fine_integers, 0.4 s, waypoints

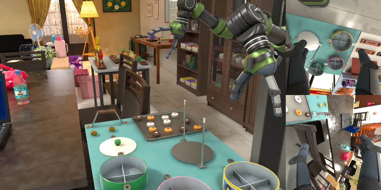R 475 -303 1147, 79 -17 -59, 58 -12 80, 126, tips 0 -75 146, 12 74 147, -12 74 147. L 533 305 1041, 0 0 -100, 8 100 0, 126, tips 0 75 145, 12 -74 147, -12 -74 147. Base. Camera 1116 735 1288, -44 -84 -31, -88 47 -3
47508,-30329,114716,17966,14537,7319,12610,0,-7485,14559,1151,7368,14672,-1152,7368,14672,53326,30458,104141,-1265,-31383,16,12610,0,7518,14543,1152,-7409,14653,-1152,-7409,14653,0,0,0

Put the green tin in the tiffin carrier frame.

47521,-30444,114655,17973,14535,7323,12610,0,-7483,14560,1151,7360,14675,-1152,7360,14675,53327,30378,104155,-1265,-31381,-9,12610,0,7519,14542,1151,-7410,14652,-1151,-7410,14652,8352,2387,-2319
